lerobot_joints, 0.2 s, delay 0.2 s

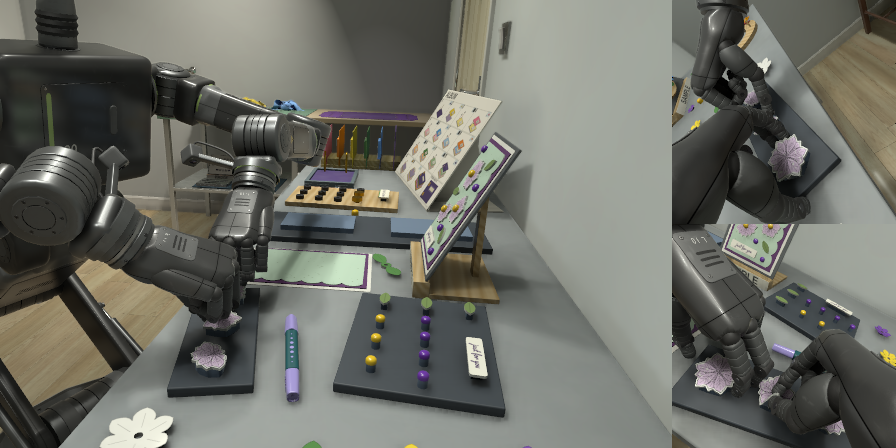R joints 75 49 -62 93 91 -54 4, 571 -147 38, -10 35 -93, 81 58 13, 0, tips 15 33 124, 18 46 123, 6 45 63, -10 42 56, -22 42 51. L joints 83 18 -74 91 70 -60 5, 525 -76 24, 3 -5 -100, -43 90 -6, 67, tips 15 -6 125, 24 -88 125, 6 -87 125, -10 -40 66, -22 -39 59. Torso joints 180. Base. Camera 956 -508 325, -50 80 -32, 84 53 3
{"right_j1.pos": 74.5, "right_j2.pos": 48.9, "right_j3.pos": -62.2, "right_j4.pos": 93.1, "right_j5.pos": 90.8, "right_j6.pos": -53.6, "right_j7.pos": 4.4, "right_grip.pos": 0, "right_thumb_x.pos": 15.4, "right_thumb_y.pos": 33.4, "right_thumb_z.pos": 123.6, "right_index_x.pos": 17.6, "right_index_y.pos": 45.9, "right_index_z.pos": 123.0, "right_middle_x.pos": 6.0, "right_middle_y.pos": 44.9, "right_middle_z.pos": 62.8, "right_ring_x.pos": -9.6, "right_ring_y.pos": 41.8, "right_ring_z.pos": 56.4, "right_little_x.pos": -21.9, "right_little_y.pos": 41.8, "right_little_z.pos": 50.7, "left_j1.pos": 83.1, "left_j2.pos": 18.4, "left_j3.pos": -74.5, "left_j4.pos": 91.3, "left_j5.pos": 70.4, "left_j6.pos": -60.0, "left_j7.pos": 5.3, "left_grip.pos": 69, "left_thumb_x.pos": 15.3, "left_thumb_y.pos": -5.8, "left_thumb_z.pos": 124.7, "left_index_x.pos": 23.7, "left_index_y.pos": -87.7, "left_index_z.pos": 125.3, "left_middle_x.pos": 6.1, "left_middle_y.pos": -87.1, "left_middle_z.pos": 124.9, "left_ring_x.pos": -9.9, "left_ring_y.pos": -40.4, "left_ring_z.pos": 66.0, "left_little_x.pos": -21.6, "left_little_y.pos": -39.3, "left_little_z.pos": 59.5, "t1.pos": 179.7, "forward.pos": 0.0, "left.pos": 0.0, "turn_left.pos": 0.0}

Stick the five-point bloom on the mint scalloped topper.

{"right_j1.pos": 74.8, "right_j2.pos": 48.9, "right_j3.pos": -62.1, "right_j4.pos": 93.1, "right_j5.pos": 90.9, "right_j6.pos": -53.8, "right_j7.pos": 4.6, "right_grip.pos": 0, "right_thumb_x.pos": 20.4, "right_thumb_y.pos": 65.4, "right_thumb_z.pos": 109.5, "right_index_x.pos": 22.7, "right_index_y.pos": 21.7, "right_index_z.pos": 108.9, "right_middle_x.pos": 6.0, "right_middle_y.pos": 45.4, "right_middle_z.pos": 62.8, "right_ring_x.pos": -10.6, "right_ring_y.pos": 42.8, "right_ring_z.pos": 55.4, "right_little_x.pos": -21.6, "right_little_y.pos": 42.0, "right_little_z.pos": 50.5, "left_j1.pos": 83.0, "left_j2.pos": 18.0, "left_j3.pos": -74.9, "left_j4.pos": 90.7, "left_j5.pos": 71.0, "left_j6.pos": -60.5, "left_j7.pos": 4.9, "left_grip.pos": 71, "left_thumb_x.pos": 15.4, "left_thumb_y.pos": -6.5, "left_thumb_z.pos": 124.7, "left_index_x.pos": 23.7, "left_index_y.pos": -87.9, "left_index_z.pos": 125.3, "left_middle_x.pos": 7.9, "left_middle_y.pos": -89.1, "left_middle_z.pos": 126.9, "left_ring_x.pos": -9.9, "left_ring_y.pos": -40.6, "left_ring_z.pos": 66.1, "left_little_x.pos": -21.4, "left_little_y.pos": -39.3, "left_little_z.pos": 59.5, "t1.pos": 179.4, "forward.pos": 0.0, "left.pos": 0.0, "turn_left.pos": 0.0}
